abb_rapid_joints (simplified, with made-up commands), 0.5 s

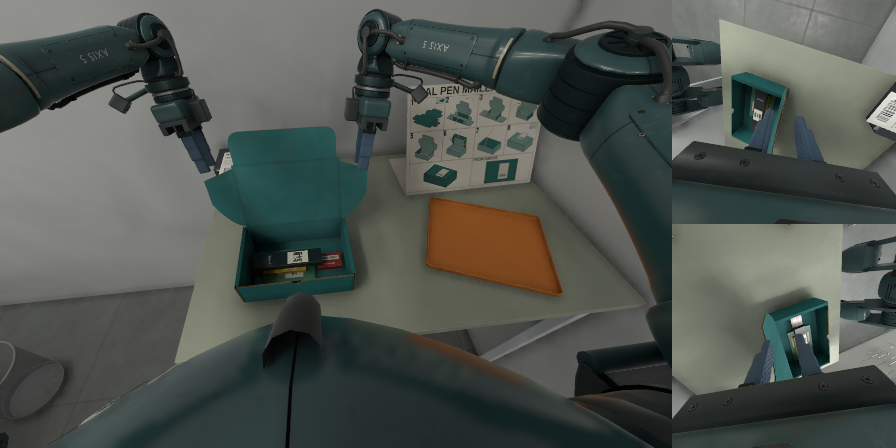R joints 98 19 -100 59 -63 95 -49, 536 -114 232, -28 14 -95, -96 2 28, 31. L joints 99 22 -105 46 -62 99 -64, 567 205 230, -29 -14 -95, 96 3 -29, 30. Torso joints 445. Base. Head -7 50. Camera 106 -9 548, 64 -8 -76, -12 -99 0
T_ROB_R: MoveAbsJ [98.0,19.4,-100.0,58.6,-63.5,95.4,-49.1], v10, fine, tool0;
T_ROB_R: g_MoveTo 31.3;
T_ROB_L: MoveAbsJ [98.6,22.4,-105.3,46.2,-62.1,99.4,-64.1], v10, fine, tool0;
T_ROB_L: g_MoveTo 29.5;
Set_torso [444.6];
Set_base [0.0,0.0,0.0];
Set_head [-6.9,49.8];

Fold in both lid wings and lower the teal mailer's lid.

T_ROB_R: MoveAbsJ [96.7,13.5,-100.1,45.0,-64.4,98.3,-56.2], v150, fine, tool0;
T_ROB_L: MoveAbsJ [98.6,22.4,-105.3,46.1,-62.1,99.4,-64.1], v10, fine, tool0;
